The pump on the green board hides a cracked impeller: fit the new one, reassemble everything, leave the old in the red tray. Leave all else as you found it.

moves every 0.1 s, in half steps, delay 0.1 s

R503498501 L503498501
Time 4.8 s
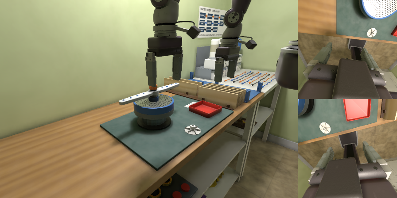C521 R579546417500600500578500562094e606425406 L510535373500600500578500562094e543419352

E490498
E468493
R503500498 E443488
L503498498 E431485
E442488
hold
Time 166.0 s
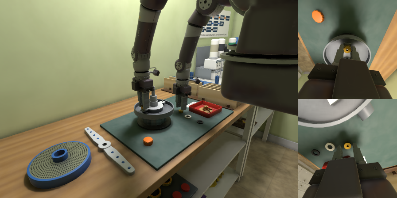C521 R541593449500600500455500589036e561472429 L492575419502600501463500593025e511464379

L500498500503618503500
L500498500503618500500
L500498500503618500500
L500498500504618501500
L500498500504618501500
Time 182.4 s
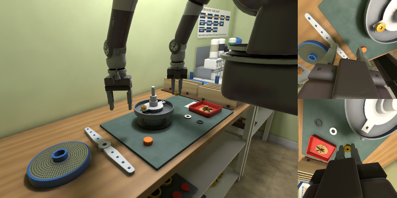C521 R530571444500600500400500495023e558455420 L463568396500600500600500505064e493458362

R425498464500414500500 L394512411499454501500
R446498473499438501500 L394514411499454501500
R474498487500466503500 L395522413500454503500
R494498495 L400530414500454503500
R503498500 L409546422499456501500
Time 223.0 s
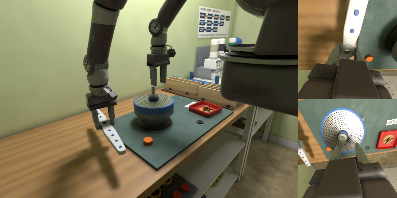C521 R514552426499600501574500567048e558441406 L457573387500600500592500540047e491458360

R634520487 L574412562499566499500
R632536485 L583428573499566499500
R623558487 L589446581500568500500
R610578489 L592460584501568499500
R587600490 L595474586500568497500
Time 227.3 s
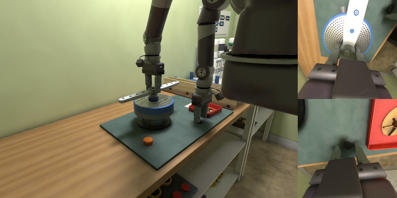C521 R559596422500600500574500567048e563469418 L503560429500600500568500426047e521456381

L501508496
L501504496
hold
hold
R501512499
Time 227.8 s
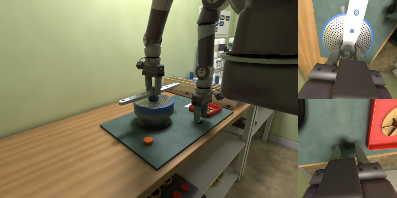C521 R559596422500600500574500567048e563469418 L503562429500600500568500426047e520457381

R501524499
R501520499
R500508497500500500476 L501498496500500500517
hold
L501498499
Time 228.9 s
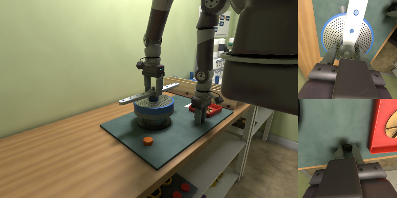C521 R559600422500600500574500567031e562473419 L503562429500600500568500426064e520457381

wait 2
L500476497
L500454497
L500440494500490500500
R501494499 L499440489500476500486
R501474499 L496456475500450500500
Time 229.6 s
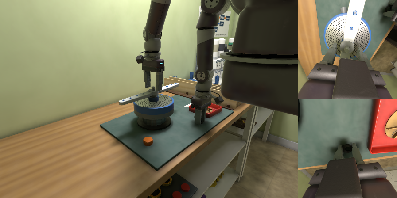C521 R559600422500600500574500567031e562473419 L503553428500600501571501430064e521449378

R499450499 L494480456500426500500
R493420499 L490496428499406499500
R489402498 L486502409500400500500
R481406497 L486508409500414500500
R477424498 L489516423500432500500
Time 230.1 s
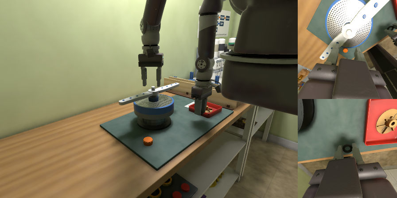C521 R557582422499600500574500567031e565454415 L500550413500600501600500495050e519440369

R475436501 L490520437499442499500
R475442504 L490520445497448500500
R476458503 L494518456499460501500
R480474498499500501500 L497516470500470500500
R484480496 L499518477500476500500
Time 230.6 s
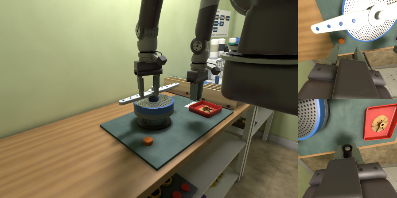C521 R551569422500600500574500567031e567444411 L497555398500600500592500540050e516440365

R486480501500500500500 L499518480500478500500
R485478502501500499500 L499518480500478500500
R482478502 L498518479500478500500
R482478502 L498518479500478500500
R482480502 L498516479500476500500
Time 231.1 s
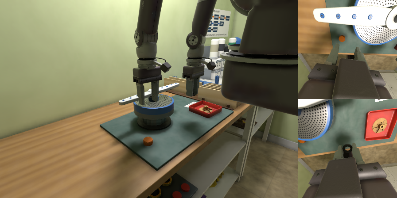C521 R546564423500600500574500567031e567441409 L497560393500600500582500558050e514442365

R477478501 L499522477500470500500
R445466504 L499556469499444501500
R408456508 L495594461499414501500
R384460511 L496610466500400500500
R379474511 L496604478501404501500
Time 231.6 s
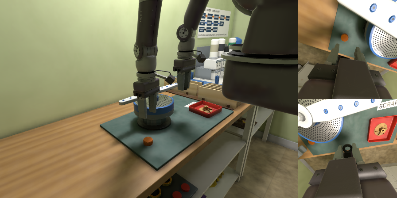C521 R532555424500600500574500567031e562440406 L496576386500600499543500590050e508455367

R384486511 L499582489501428501500
R397494509 L503556494501452501500
R424496506 L503526497501476501500
R449498505
R475498501501500501500 L503498500
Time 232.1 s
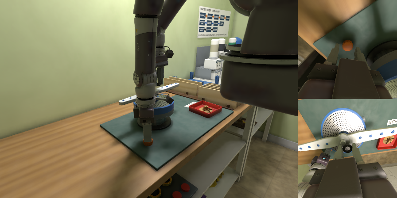C521 R505553427501600500574500567031e552450406 L495592384500600500496500600050e505467370

hold
hold
hold
hold
hold
R504498501
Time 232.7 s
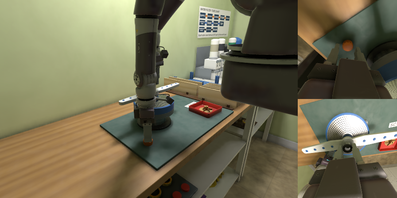C521 R503553427500600500574500567031e551450405 L495592384500600500497500600050e505467370

R506498503
hold
hold
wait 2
R501500499
R501504499
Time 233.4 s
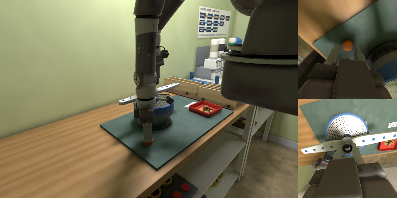C521 R503553427500600500574499567031e551450406 L495591384500600500497500600050e505467370

R501508499
R503510497
R504510498
R503510500
R503510500
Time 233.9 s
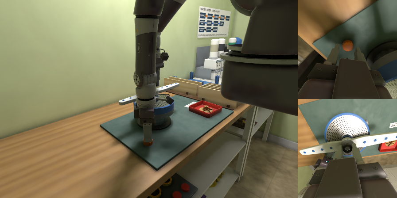C521 R503556427500600500574500567031e551452406 L495591384500600500497500600050e505467370

R503510500
R501510499
R503510497
R501508499
R503504500
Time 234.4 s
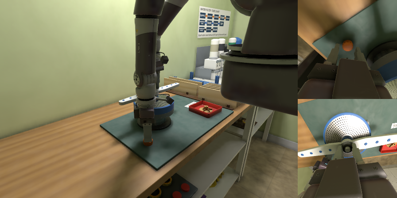C521 R503559427500600501574499567031e550454406 L495591384500600500497500600050e505467370

hold
hold
hold
L500512500
L500526500
L500530500
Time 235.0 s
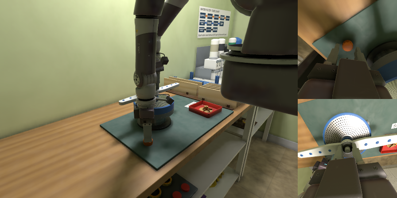C521 R503559427500600500574500567031e550455406 L495593384500600500497500600050e505469370

L500526500
L503516500
R503498497500500500515 L503506500500500500476
hold
hold
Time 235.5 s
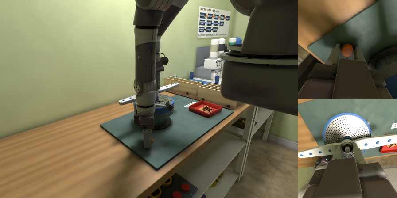C521 R503559427500600500574499567046e550455406 L495598384501600500497500600035e504473371

hold
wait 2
R506478500
R514460502500500500540
R540448507500500500540
R570450510500500500527 L503494497
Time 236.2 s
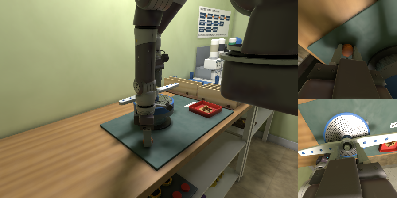C521 R505554428500600500574500567082e553448406 L495598384501600500497500600035e504473371

R597456513 L504474498500498503500
R614464517 L503446500500492503500
R624472518 L503414506500474500500
R627478518 L503390511499454499500
R627482518 L505378524499436499500
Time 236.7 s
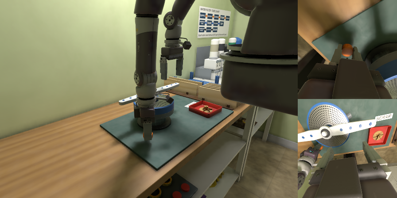C521 R531545432499600500574500567094e570432408 L495585385500600501484499599035e507458368

R627484518 L507376539500426500500
R627486518 L510384560500420500500
R627488518 L515398579499418499500
R620490517 L519422601499418499500
R608492515 L522444615500418500500
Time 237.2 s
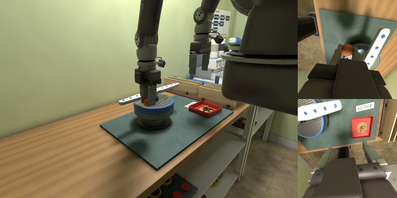C521 R563541437499600500574500567094e589424409 L498556399500600500426500567035e517441367

R583496510 L522468618500420500500
R558496507 L521484611501424501500
R529496504 L517496586503440500500
R511498499 L510500558503458500500
L504500528503478500500
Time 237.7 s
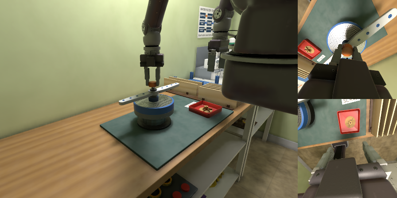C521 R579540439500600500574500567094e596422410 L503550426500600499401500511035e521449377

L502498507
R498498496500500500500
R500498497
hold
hold
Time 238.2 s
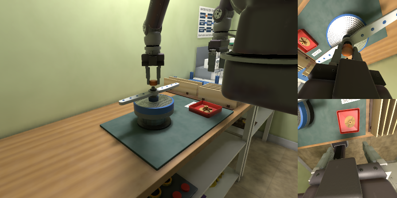C521 R579540439500600500574500567094e596422410 L503550428500600500400500505035e521449378

R500498497
R498498496
R498498493 L498498496
hold
hold
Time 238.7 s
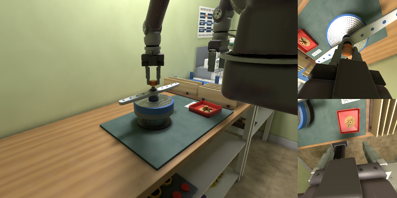C521 R578540439500600500574500567094e595422410 L503550428500600500400500505035e521449378

hold
L500500497
L500502497
L500504497
L500508497
L500510497
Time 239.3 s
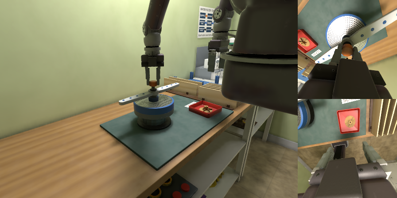C521 R578540439500600500574500567094e595422410 L503552428500600500400500505035e521450378

L501510496
L501508496
L500506497
hold
hold
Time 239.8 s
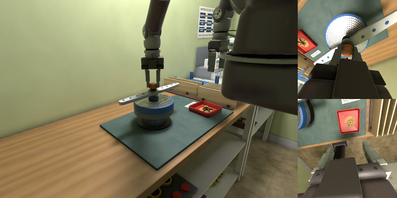C521 R578540439500600500574500567094e595422410 L503554428500600500400500505035e521451379

R500498497 L501500499500548500500
L501500499500594500500
L501500499500616500500
L501500499500618500500
L501500499500618500500
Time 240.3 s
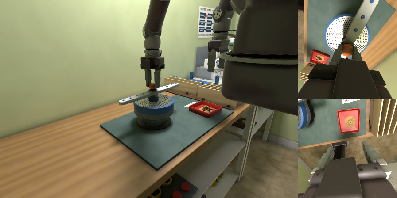C521 R578540439500600500574500567094e595422410 L502554428500600500429500571035e521451379

L503500497500618500500
L503500497499618499500
L503500497499618499500
L504500496499620499500
L504500496499618499500
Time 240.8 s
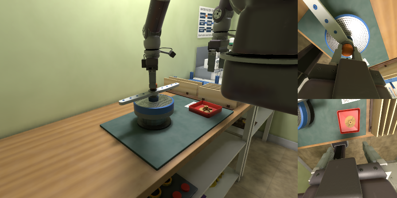C521 R578540439500600500574500567094e595422410 L502554429500600501527500596035e521451379

L504500496499618499500
L504500496497618500500
L503500494497618500500
L503500494497620500500
L503500494497620500500
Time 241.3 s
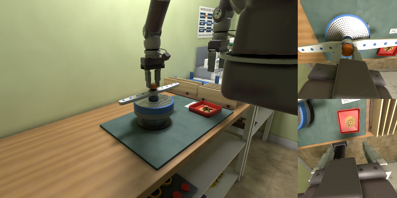C521 R578540439500600500574500567094e595422410 L503554429500600501597500524035e521451379

L501500493497618500500
L501500493497618500500
L501500493499618501500
L501500493500620500500
L500500494499620499500
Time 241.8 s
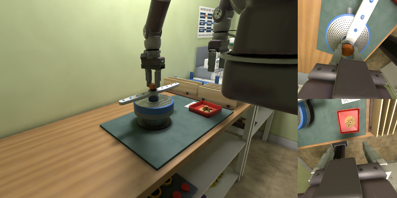C521 R578540439500600500574500567094e595422410 L503554429500600501569500427035e521451379

L500500494499620501500
L500500494500618500500
L498500496499616499500
L498500496497618500500
L498500496499618501500
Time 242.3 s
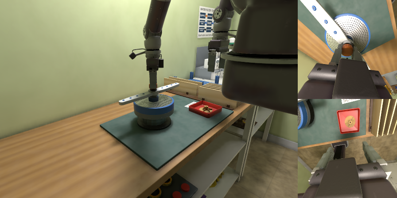C521 R578540439500600500574500567094e595422410 L503554429500600501470501405035e521452379

L498500496497610500510
L498500496497572500500
L499498499
hold
L501496499501492501500
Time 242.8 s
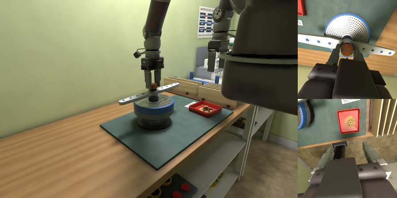C521 R578540439500600500574500567094e595422410 L503554429500600499426500433045e521452379

L501498496501454501500
L500498497501410501500
L500498497500386500500
L500498497500382500500
L500498497501382501500
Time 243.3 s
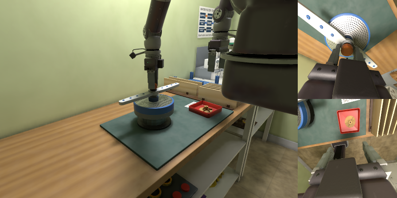C521 R578540439500600500574500567094e595422410 L503554429500600500490500400045e521452379

L500498497501382501500
L501498499501382501500
L500498497500382500500
L500498497500382500500
L500498497500382500500
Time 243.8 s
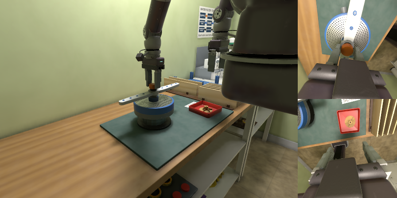C521 R578540439500600500574500567094e595422410 L503554429500600500582500443045e521452379

L500498497501382501500
L500498497501382501500
L503498497501382501500
L503498497500382500500
L500498497500382500500
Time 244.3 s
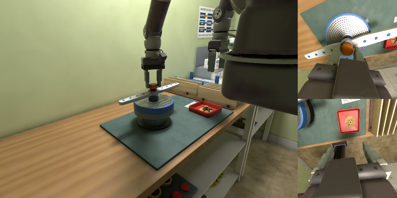C521 R578540439500600500574500567094e595422410 L503554429500600500590500543045e521452379

L499500499501382501500
L500500497501382501500
L501498496501382501500
L500496497501382501500
L501498499501382501500
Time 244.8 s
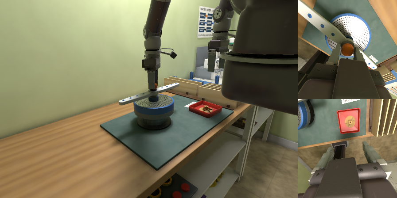C521 R578540439500600500574500567094e595422410 L503554428499600500506500600045e521452379

L501498499503382500500
L500498497503382500500
L500498497500382500500
L500500497500382500500
L500498497501382501500
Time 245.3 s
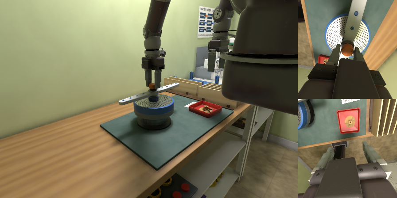C521 R578540439500600500574500567094e595422410 L503554429500600500416500554045e521452379

L500498497501390501482
L500498497500430500500
L501498496500472500500
hold
hold
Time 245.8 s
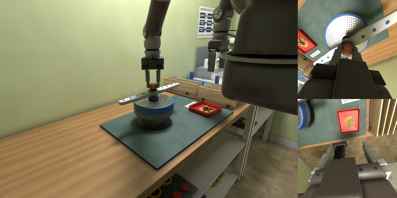C521 R578540439500600500574500567094e595422410 L503554429500600500400500504035e521452379

hold
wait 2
L500498497500548500500
L500500497500594500500
L501500496500616500500
L501500496499618499500
